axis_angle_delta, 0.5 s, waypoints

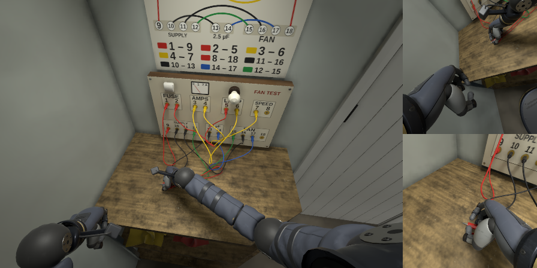R 556 11 0, 0 49 -87, 96 -24 -14, 7, tips 18 31 107, 18 63 108, 6 44 74, -10 40 66, -22 39 60. L 359 194 159, -14 6 -99, -98 10 14, 7, tips 17 -31 106, 18 -63 108, 6 -43 74, -10 -41 66, -22 -39 59. Base. Head -18 46. Camera 126 -25 728, 66 -22 -72, -31 -95 0

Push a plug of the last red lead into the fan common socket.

right position: 1.1 -1.2 -0.5; rotation: -0.21 -0.57 -0.79 10.9; gripper: 0.6; thumb: -0.1 0.1 -0.1; index: 0.0 0.0 0.0; middle: 0.0 0.0 0.0; ring: 0.0 0.0 0.0; little: 0.0 0.0 0.0
left position: 0.0 0.0 0.0; gripper: 0.7; thumb: 0.0 0.0 0.0; index: 0.0 0.0 0.0; middle: 0.0 0.0 0.0; ring: 0.0 0.0 0.0; little: 0.0 0.0 0.0
base: 0.0 0.0 0.0
